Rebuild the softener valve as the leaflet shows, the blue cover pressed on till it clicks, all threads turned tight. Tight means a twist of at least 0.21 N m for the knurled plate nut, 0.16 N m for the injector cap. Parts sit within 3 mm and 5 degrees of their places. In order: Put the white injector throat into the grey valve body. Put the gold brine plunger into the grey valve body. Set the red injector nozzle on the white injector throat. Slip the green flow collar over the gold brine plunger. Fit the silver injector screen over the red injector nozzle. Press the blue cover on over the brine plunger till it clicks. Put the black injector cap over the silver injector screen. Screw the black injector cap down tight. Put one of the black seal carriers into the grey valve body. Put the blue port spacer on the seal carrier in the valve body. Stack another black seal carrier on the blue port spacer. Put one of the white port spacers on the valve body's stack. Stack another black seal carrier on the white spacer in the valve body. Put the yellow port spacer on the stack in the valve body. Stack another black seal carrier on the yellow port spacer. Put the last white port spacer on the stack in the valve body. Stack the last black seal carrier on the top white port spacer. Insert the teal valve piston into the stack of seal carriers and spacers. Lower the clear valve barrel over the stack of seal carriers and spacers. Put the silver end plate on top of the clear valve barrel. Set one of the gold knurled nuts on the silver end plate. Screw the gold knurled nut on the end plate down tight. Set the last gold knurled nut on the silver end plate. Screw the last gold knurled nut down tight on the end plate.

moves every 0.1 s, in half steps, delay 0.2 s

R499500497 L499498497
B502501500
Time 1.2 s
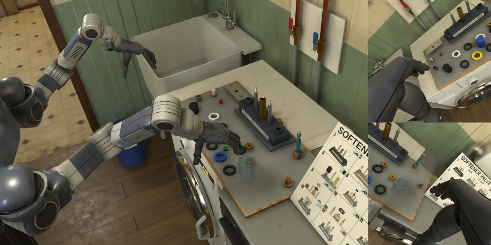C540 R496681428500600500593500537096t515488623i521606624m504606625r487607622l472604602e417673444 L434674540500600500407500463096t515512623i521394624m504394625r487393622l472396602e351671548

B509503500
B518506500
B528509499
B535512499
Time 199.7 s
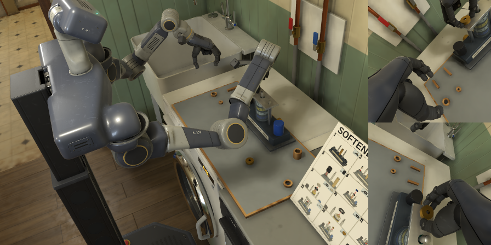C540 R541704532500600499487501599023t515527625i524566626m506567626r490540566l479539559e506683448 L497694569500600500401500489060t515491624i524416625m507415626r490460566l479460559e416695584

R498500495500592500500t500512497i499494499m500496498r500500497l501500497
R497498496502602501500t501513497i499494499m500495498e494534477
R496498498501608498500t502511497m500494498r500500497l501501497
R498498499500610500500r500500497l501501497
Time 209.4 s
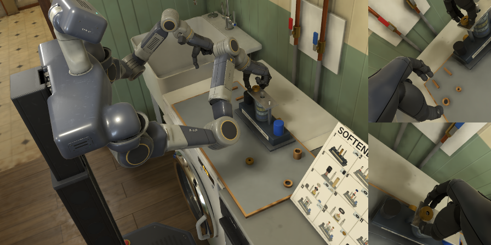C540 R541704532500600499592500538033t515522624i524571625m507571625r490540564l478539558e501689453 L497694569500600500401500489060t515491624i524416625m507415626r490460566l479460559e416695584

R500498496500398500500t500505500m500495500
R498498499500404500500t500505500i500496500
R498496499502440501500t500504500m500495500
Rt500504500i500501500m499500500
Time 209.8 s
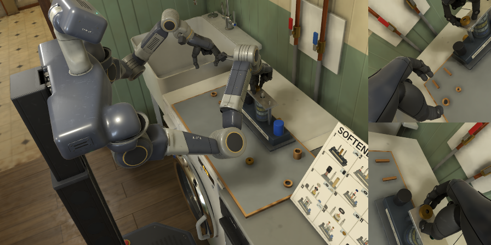C540 R541704531500600499543501590028t515525624i524568625m507568625r490540566l479539559e505689445 L497694569500600500401500489060t515491624i524416625m507415626r490460566l479460559e416695584

R497498496i500498499m500499499
R497498496502504501500t501512497i499493499m500495498r500500498l500500498
R499500497500530500500t502520493i499489497m500490496r500500497
R499500497500560500500t503523492i498488497m499488496l500500497
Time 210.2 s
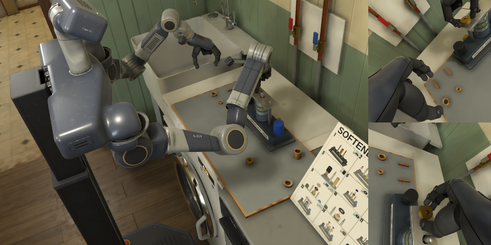C540 R541704532500600500518500598024t515527625i524568625m506566625r490540566l479539559e505687445 L497694569500600500401500489060t515491624i524416625m507415626r490460566l479460559e416695584

R497498496501572498500t502517495i499491498m500492497r500500497
R496498498501574498500t504517495i498491498r500500497l501501498e495504509
R498498499500576500500t506518494i498490497m500492497l501501498
R498498499500570500500t509520493i498490497m499490496r500500497l500501498
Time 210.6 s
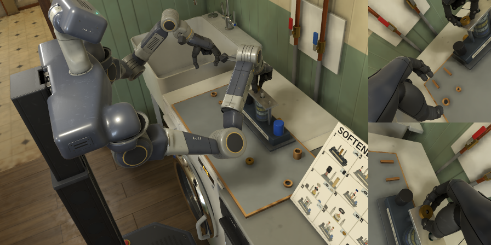C540 R541704531500600500551500586019t512530624i524566625m506564624r490540563l479539556e504690445 L497694569500600500401500489060t515491624i524416625m507415626r490460566l479460559e416695584

R498496499500544500500t510522493i498489497m499489496l500500498
Rt511522493r500501497l500500498
R498496499500504500500t512522493l500500498
Rt513523492r499501498l500501498
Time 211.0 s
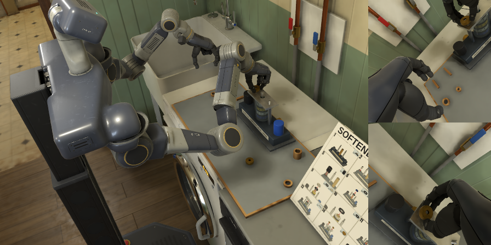C540 R541704532500600500584500554018t509531623i524565625m506564624r491540559l479541554e503689449 L497694569500600500401500489060t515491624i524416625m507415626r490460566l479460559e416695584

hold
Rt511518495i498492498m499492497
Rt504506499i499497499m500497499r501500500
Rt500499500i500501500m500501500r501500501l500499501
Rt500498500i500502500m500502500
Rt501497500i500503500m500503500
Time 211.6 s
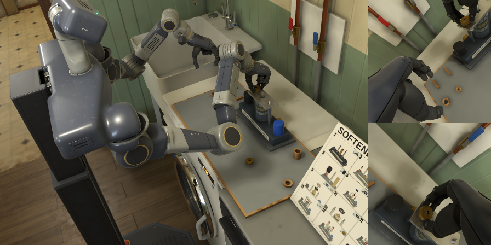C540 R541704532500600500585500553019t508529624i524565625m506564625r490541557l478541552e503689449 L497694569500600500401500489060t515491624i524416625m507415626r490460566l479460559e416695584

Rt501496500i500504500m500504500
Rt504494500i500504500m500505500r500499504l500500502
Rt505496500i500503500r499499504
Ri500502500l501499505
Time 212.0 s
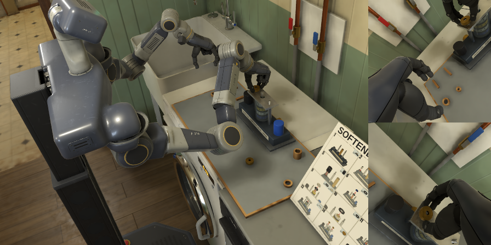C540 R541704532500600500585500553027t509525624i524568625m506568625r491541558l478540553e503689450 L497694569500600500401500489060t515491624i524416625m507415626r490460566l479460559e416695584

Rt503500500m500501500r499500502
Rr500500502l501499504
Rr500500502l500500502
Rt501500501r500500502l500500502
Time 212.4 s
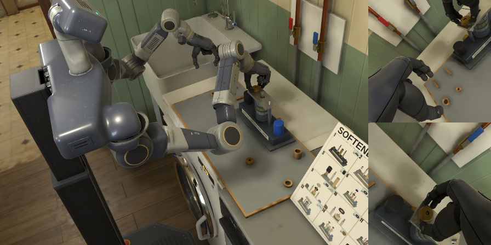C540 R541704532500600500585500553033t514522624i524571625m506571625r490540563l479539558e503689450 L497694569500600500401500489060t515491624i524416625m507415626r490460566l479460559e416695584

Rr500500502
Rr500500502
R499500497500494500500
R499500497500468500500
R500498496500442500500
R500498496500428500500
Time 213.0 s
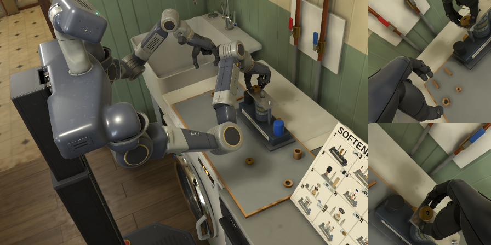C540 R541704532500600500582500557033t515522625i524571625m506571625r490540566l479539560e503689449 L497694569500600500401500489060t515491624i524416625m507415626r490460566l479460559e416695584

R500498496502426501500t500505500i500496500m500496500
R500498496502426501500t500506500i500495500
R499498497501430498500t500506500m500496500
R499498497501456498500t500506500i500495500m500496500
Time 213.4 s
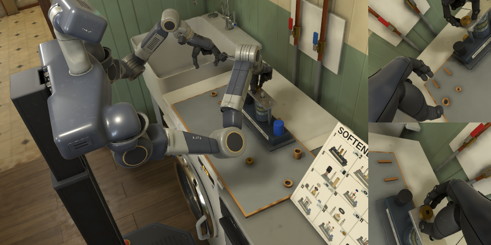C540 R541704532500600500543500591029t515525625i524569625m506569625r490540566l479539560e504690445 L497694569500600500401500489060t515491624i524416625m507415626r490460566l479460559e416695584

Rt500500499i499500500m500496500
Rm500496500
R497498496500506500500t500509498i499496499m500498499e503496495
R497500496500532500500t501522494i499489497m500493497r500500498l500500498
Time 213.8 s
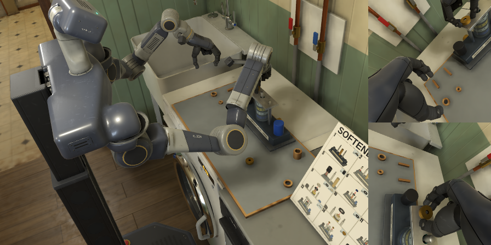C540 R541704532500600500517500598024t515526625i524567626m506565625r490540566l479539560e505687445 L497694569500600500401500489060t515491624i524416625m507415626r490460566l479460559e416695584

R497500496500558500500t502526492i499487497m500491496r500500497l501500497
R499498497500572500500m499490496
R501498498500574500500t506524492m499488495r500500497l501501497
R501498498500576500500t509527491i497487496m499486494r500500497
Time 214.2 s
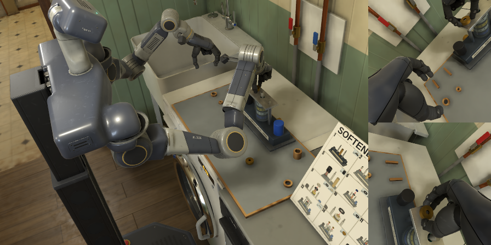C540 R541704532500600500545500589021t512529624i525565625m507566625r490540564l479539558e505689444 L497694569500600500401500489060t515491624i524416625m507415626r490460566l479460559e416695584

R502498496500572500500t512529489i496486495m500486494l500500498
R503498495501546498500t514531488m500485494r500500497l500500498
Rt516531488i496486495l500500498
Rm499487494r500501497l500501498
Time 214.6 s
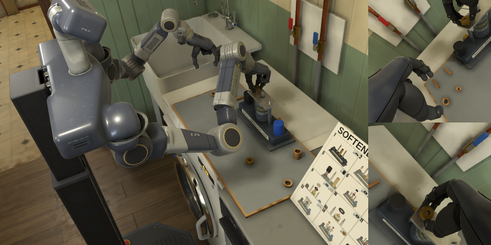C540 R541704532500600500583500556017t508531624i525564625m506564624r490540561l479540555e503690448 L497694569500600500401500489060t515491624i524416625m507415626r490460566l479460559e416695584

hold
Rt513524492i497488496m499491496l500500499
Rt504508498i499496499m500497499r500500501
Rt500499500i500501500m501501500r500499501l500499501
Rt500498500i500502500m501502500
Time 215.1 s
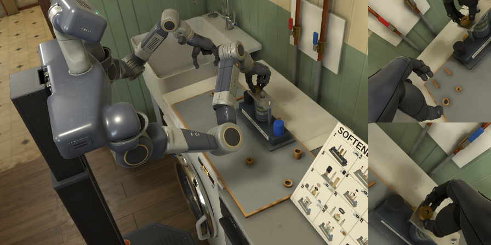C540 R541704532500600500584499554018t509530624i524564625m506563624r490541558l478540552e503689449 L497694569500600500401500489060t515491624i524416625m507415626r490460566l479460559e416695584

Rt500497500i500503500m501503500
Rt501496500i500504500m500504500
Rt504493500i500506500m500506501r500500502l501500502
Rt505495501i500504500l500500502
Rt505497501r500501504
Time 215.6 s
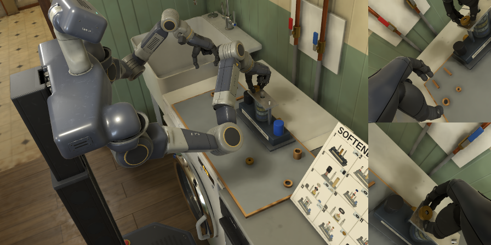C540 R541704532500600500585499553025t508527624i524568626m507567624r490540559l478540553e503689449 L497694569500600500401500489060t515491624i524416625m507415626r490460566l479460559e416695584

Rt503500500i499500500r500500504l500500502
Rt502500500r500500504
hold
Rt501500500r500500502l500500502
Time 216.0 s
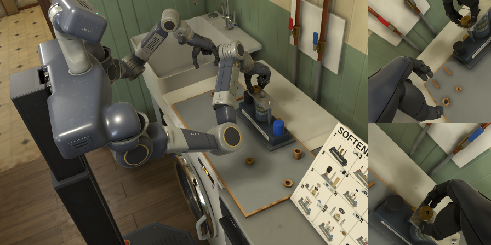C540 R541704532500600500585499553034t513522625i524572626m507571625r490540562l478540556e503689449 L497694569500600500401500489060t515491624i524416625m507415626r490460566l479460559e416695584

hold
hold
R499498497500470500500l501500501
R499498497500438500500e512500472
R500498496500426500500l500500501
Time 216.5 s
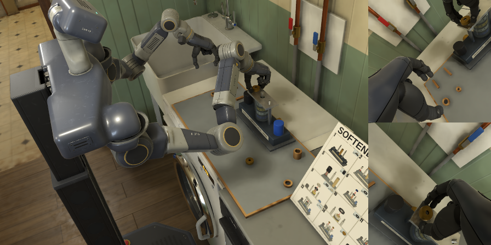C540 R541704532500600500583500555033t515522624i523571625m507571625r490540566l478539558e503689449 L497694569500600500401500489060t515491624i524416625m507415626r490460566l479460559e416695584

R500498496500426500500t500504500i500496500m500496500
R499498497500426500500t500505500i500495500m500495500
R499498497500430500500t500505500i500495500m500495500
R498498499503456499500t500505500i500494500m500495500
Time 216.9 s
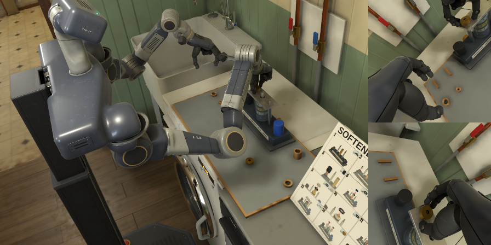C540 R541704532500600499543500591030t515524624i523570626m507569625r490540566l478539559e505689444 L497694569500600500401500489060t515491624i524416625m507415626r490460566l479460559e416695584

Rt500505500i500499500m500495500
R497498496500498500500t500500499m500495500
R498500495500506500500t501508498i500495499m500497499
R497500496500532500500t502519494i499488497m499491496r500501498l501500498
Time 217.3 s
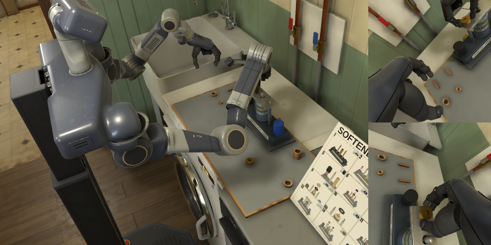C540 R541704532500600501517499598023t515527625i524566626m507565626r490540566l478539559e506687445 L497694569500600500401500489060t515491624i524416625m507415626r490460566l479460559e416695584

R497500496500560500500t503523493i498487496m499489495r500500497
R497500496500572500500t504524492i498488496m499488494l501501497e496508500
R499498497500574500500t508527491i498487496m499486494r500500497
R502498496500576500500t511529489i498487495m499484492r500500497l500500498
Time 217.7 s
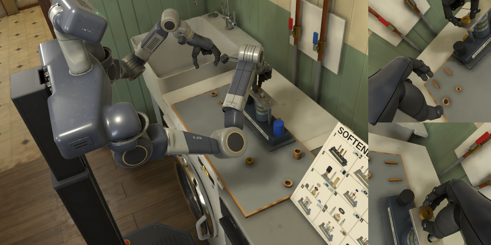C540 R541704532500600500539500592021t511528624i524564625m506565626r490541564l479540558e505689444 L497694569500600500401500489060t515491624i524416625m507415626r490460566l479460559e416695584

R503498495500572500500t512530489m499482492l500500498
R503498495500546500500t513529489i496488496r499500497l500500498
Rt515529489i496488496l500501498
Rt517529489r500501497l500501498
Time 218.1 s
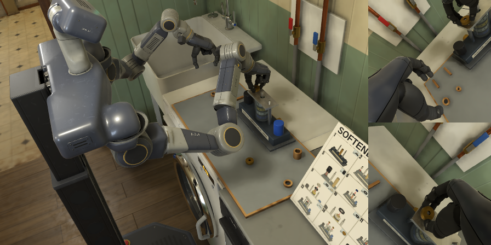C540 R540704532500600500583500556017t507530623i526561624m506565625r491540561l479540555e503689448 L497694569500600500401500489060t515491624i524416625m507415626r490460566l479460559e416695584

hold
Rt518529488r500501498l500501498
hold
Rt518530488i496488495m499482492r499501499
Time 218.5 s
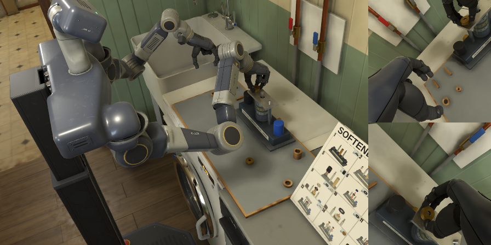C540 R540704532500600500584500554018t508530623i525561625m506565626r490541558l478541553e503689449 L497694569500600500401500489060t515491624i524416625m507415626r490460566l479460559e416695584

hold
R499498497500500500500
Rt517530487i495487495r500502499
hold
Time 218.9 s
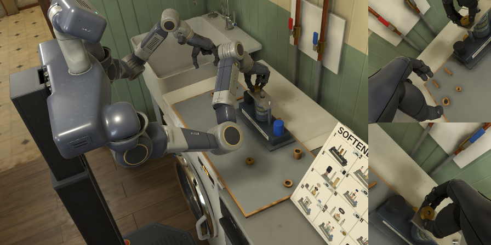C540 R540704532500600500584500554018t510530624i526561625m506565626r490542556l478542551e503689449 L497694569500600500401500489060t515491624i524416625m507415626r490460566l479460559e416695584

R500498496
R499498497500500500500
hold
hold
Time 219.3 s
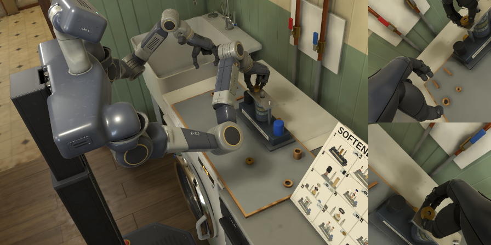C540 R540704532500600500584500555019t512529624i524562625m506565626r490543556l478542551e503689449 L497694569500600500401500489060t515491624i524416625m507415626r490460566l479460559e416695584

Rt516531487m500482491
Rt515529488i497487495m500483492
Rt508515496i498494498m500491497
Rt499500500i500501500m499500500
Rt499498500i500502500m500501500
Rt500497500i500503500m500502500
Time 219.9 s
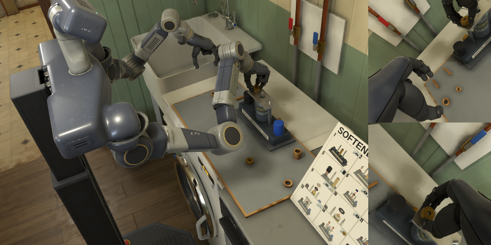C540 R540704532500600500583500556020t513529624i524562625m506566626r490543556l478542551e503689449 L497694569500600500401500489060t515491624i524416625m507415626r490460566l479460559e416695584

Rt501497500i500503500m500503500
Rt502494500i499506500m500506500r500498502l500499502
Rt502496500i499506500m501504499r500499503
Rt502498500m501502499r500498506l501498505
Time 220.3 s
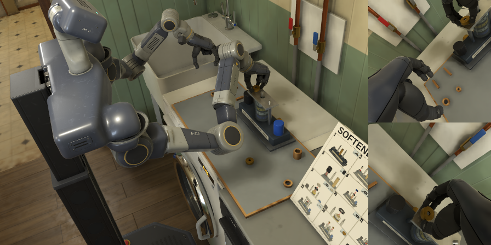C540 R540704532500600500584500555027t513525624i524566625m505569626r490543556l478542551e503689449 L497694569500600500401500489060t515491624i524416625m507415626r490460566l479460559e416695584

Rl500499503
hold
Rr500500502l500500502
Rr500500502
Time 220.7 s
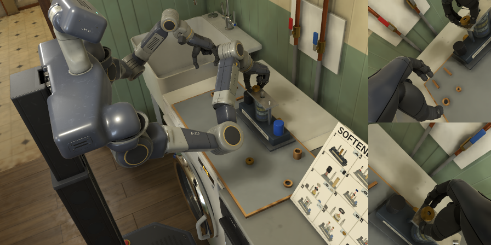C540 R540704533500600500584500555034t515522624i523572625m506572625r490541562l478540556e503689449 L497694569500600500401500489060t515491624i524416625m507415626r490460566l479460559e416695584

Rr500500502
Rr500500502l501500502
Rr500500502
R500482496500504500500
R502458492t500499500i500501500r500499501l500499501
R500440482500500500500
R494434468500494500500
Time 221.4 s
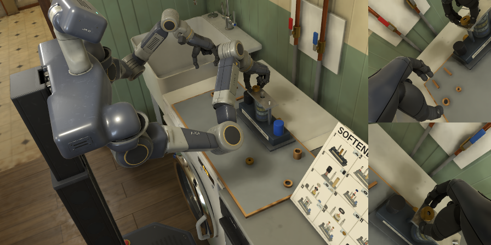C540 R540703532500600500584500554034t515522624i523572625m506572625r490541565l479540559e503688450 L497694569500600500401500489060t515491624i524416625m507415626r490460566l479460559e416695584

R485462445500488500500
R478512421500480500500
R474544406500478500500
R474552401500476500500e484568409
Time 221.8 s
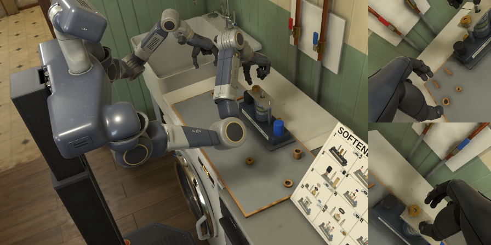C540 R540692528500600500583499556035t515521624i523573625m506572625r490540566l478539560e506685447 L497694569500600500401500489060t515491624i524416625m507415626r490460566l479460559e416695584

R474552403499476502500
R473552405499476502500
R472552407499476502500
R472552407500476500500
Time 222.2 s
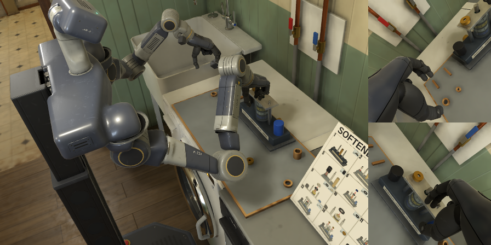C540 R534702506501600500571499570036t515521624i523573625m506572625r490540566l478539560e502700428 L497694569500600500401500489060t515491624i524416625m507415626r490460566l479460559e416695584

R474552406500478500500
R474552406497478501500
R478564421497480501500
R484580444499486502500e415546472
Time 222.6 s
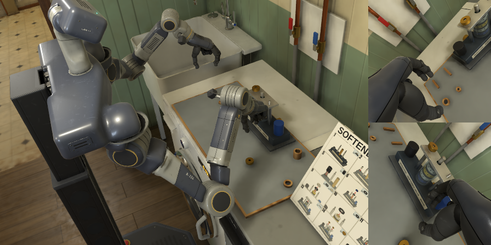C540 R528713486501600501558499582036t515521624i523573625m506572625r490540566l478539560e489714412 L497694569500600500401500489060t515491624i524416625m507415626r490460566l479460559e416695584

R491582470499492502500e427536489
R497568489e445526501
R498544499e469516504
R498518499
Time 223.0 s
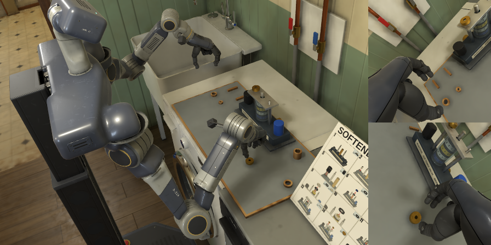C540 R525729473500600500548500587036t515521624i523573625m506572625r490540566l478539560e471724405 L497694569500600500401500489060t515491624i524416625m507415626r490460566l479460559e416695584

hold
hold
R498500499
R500512500
R499522502t500504500i500497500m500496500
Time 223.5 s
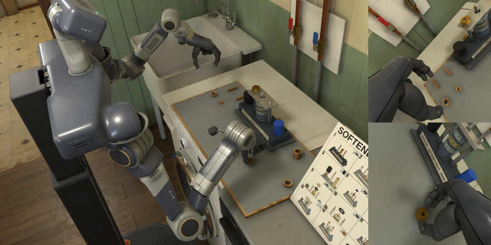C540 R525735473500600500548500588036t515521624i523573625m506572625r490540566l478539560e467726406 L497694569500600500401500489060t515491624i524416625m507415626r490460566l479460559e416695584

R498522499t500505500i500496500
R499518497m500496500
R499510497t500504500i500496500m500496500
Rt500504500i500496500m500496500
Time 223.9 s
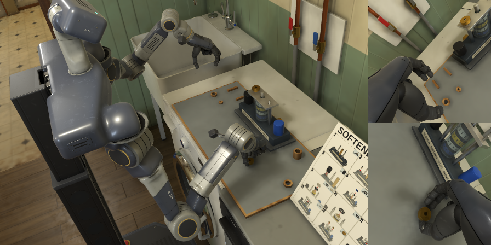C540 R525739473500600500548500588030t515524624i523570625m506569625r490540566l478539560e464727407 L497694569500600500401500489060t515491624i524416625m507415626r490460566l479460559e416695584

Ri500496500m500496500
Rt500499500i500499500m500501500
Rt501504499m500499499
Rt501509498i500498500m500497499r500501498l501501498
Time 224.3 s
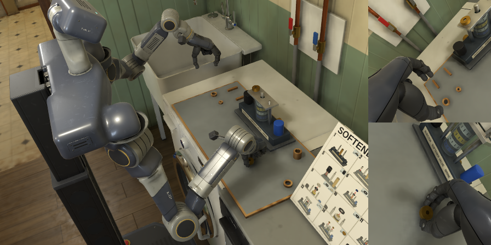C540 R525740473500600500548500588024t515526625i524566625m506566625r490540566l478539560e463728407 L497694569500600500401500489060t515491624i524416625m507415626r490460566l479460559e416695584

Rt501511497i500497499m500495498r500500497
R498496499t500507498m500496499l501501497
R498474499t500507499i499496499m500495499r500500497
R498446499r500500497l500500498
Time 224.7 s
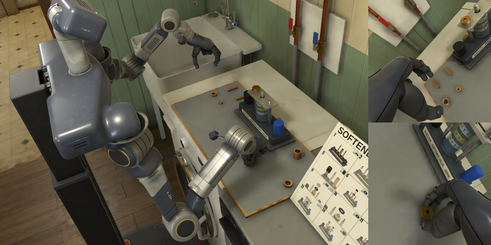C540 R525740473500600500548500588022t515528624i524567625m506566625r490540564l479540558e463728407 L497694569500600500401500489060t515491624i524416625m507415626r490460566l479460559e416695584

R501420503r500500497l500500498
R504402509501498498500
R518404525500492500500t501510497i500496499m500495498r500501497l500501498
R531414545500484500500t501511497i500495499l500501498
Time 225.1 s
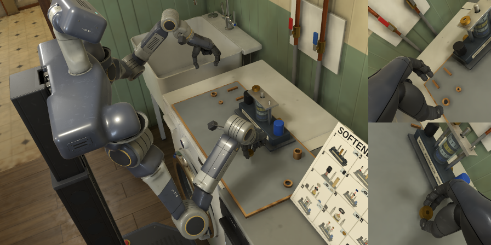C540 R525730473500600500548500588023t515528625i523566625m506565625r490540561l479540555e471724406 L497694569500600500401500489060t515491624i524416625m507415626r490460566l479460559e416695584

R541430564500478500500m500494498r500501497l500501498e598424528
R549442575500474500500l500501498
R552448578502474501500r500501498l500501498
R552450578503474499500
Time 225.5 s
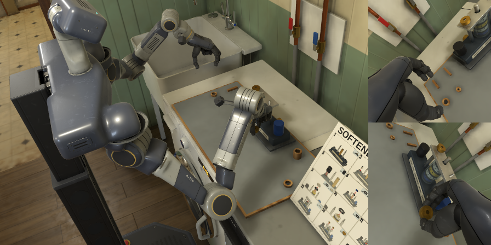C540 R533710485500600499536501593022t515528624i524566625m506566625r490541558l478541553e492710409 L497694569500600500401500489060t515491624i524416625m507415626r490460566l479460559e416695584

R553452577501474498500
R550458573501474498500r499501499
R538480558501482498500
R526504536501490498500
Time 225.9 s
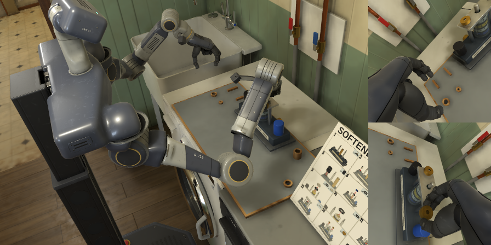C540 R544699502500600499517501599022t515528624i524566625m507566625r490542556l478542551e506693422 L497694569500600500401500489060t515491624i524416625m507415626r490460566l479460559e416695584

R512510515
R504504502
Rt501509498i499496499m500495498
Rt500507498i499497499
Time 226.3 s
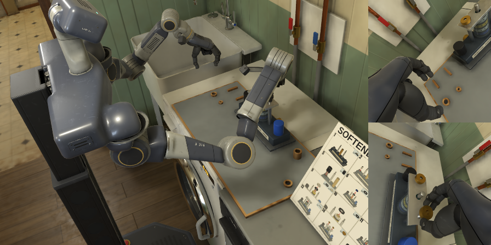C540 R549699510500600500510500600022t515528624i524566625m507566625r490543556l478542551e509686431 L497694569500600500401500489060t515491624i524416625m507415626r490460566l479460559e416695584

Rr500501500
R500502496
R501506494
R498508495
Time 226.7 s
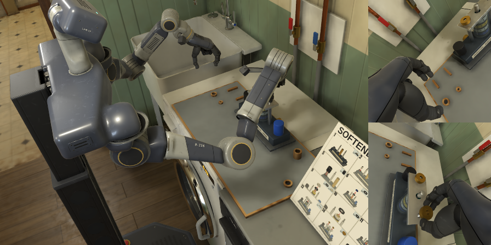C540 R550699510500600500510500599023t515527624i524566625m507565625r490543556l478542551e509686430 L497694569500600500401500489060t515491624i524416625m507415626r490460566l479460559e416695584

R497510496
R496512498
R499512497500498500500
R499508497
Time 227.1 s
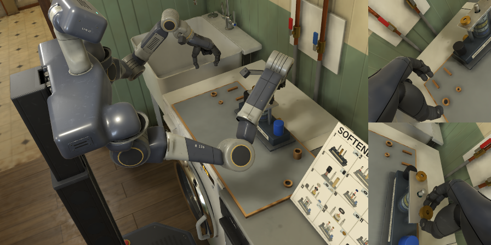C540 R550701509500600500510500599022t515528624i524566625m507565625r490543556l478542551e509687430 L497694569500600500401500489060t515491624i524416625m507415626r490460566l479460559e416695584

hold
Rt501509498i499496499
Rt501510498i499495499
R499500497500508500500t501511498m499494498
R497500496500546500500
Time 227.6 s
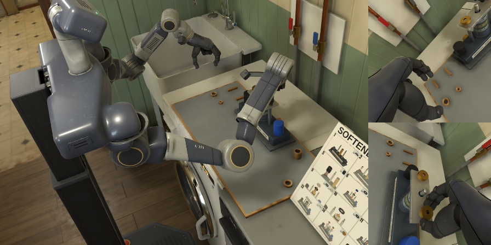C540 R550703509500600500509500600022t515528624i524566625m507566625r490543556l478542551e508688430 L497694569500600500401500489060t515491624i524416625m507415626r490460566l479460559e416695584

R497502496500586500500e489526483
R497502496500604500500
R497502496500608500500
R498502499500610500500
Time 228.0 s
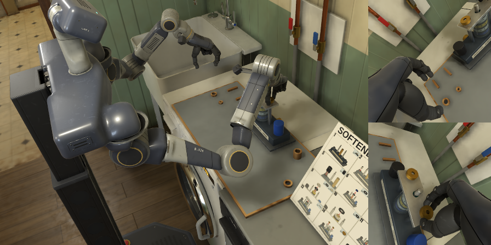C540 R549703509500600500550500587022t515529624i524566625m506566625r490543556l478542551e507691428 L497694569500600500401500489060t515491624i524416625m507415626r490460566l479460559e416695584

R498502499500610500500
R499500497500608500500e497476571
R499502497498608499500t500508498i500496499m500495499
R501502498498610499500t500503500i500499500m500498500
